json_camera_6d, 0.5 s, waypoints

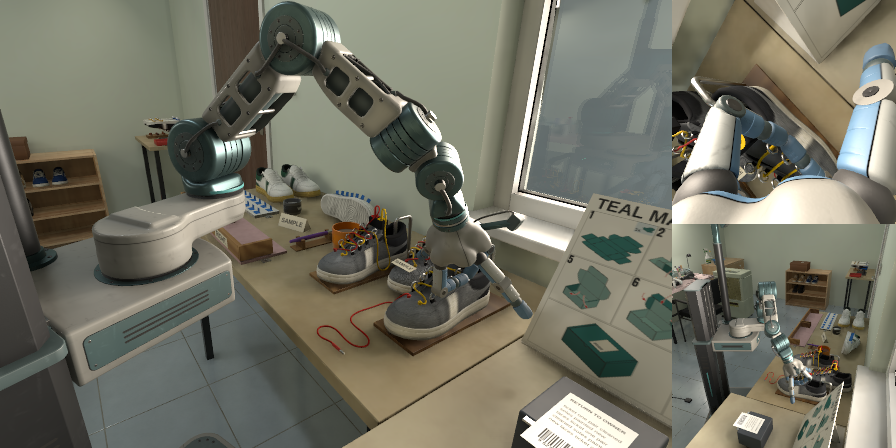R 251 114 727, 37 75 55, -77 58 -27, 0, tips 0 -7 127, 119 0 143, 0 8 127, -121 0 141. Base. Camera 456, 0 -94 -35
{"arm": {"position": [0.251, 0.114, 0.727], "rotation": [0.524, 0.323, -0.788, -0.768, 0.579, -0.273], "gripper": 0.000, "thumb": [0.000, -0.007, 0.127], "index": [0.119, 0.000, 0.143], "middle": [0.000, 0.008, 0.127], "ring": [-0.121, 0.000, 0.141]}, "base": [0.000, 0.000, 0.000]}

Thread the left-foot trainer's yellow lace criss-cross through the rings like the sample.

{"arm": {"position": [0.261, 0.087, 0.685], "rotation": [0.523, 0.322, -0.789, -0.768, 0.580, -0.272], "gripper": 0.000, "thumb": [0.000, -0.004, 0.125], "index": [0.106, 0.000, 0.152], "middle": [0.000, 0.002, 0.123], "ring": [-0.109, 0.000, 0.150]}, "base": [0.000, 0.000, -0.001]}
